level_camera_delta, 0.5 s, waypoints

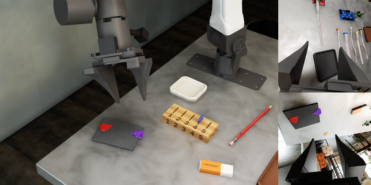R -6 466 578, 17 83 -53, 95 -28 -14, 50. L 657 462 231, -74 65 -18, -49 -33 81, 75. Camera 1275, 1 62 78, 100 -2 0

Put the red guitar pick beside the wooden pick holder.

R453540509543466527487
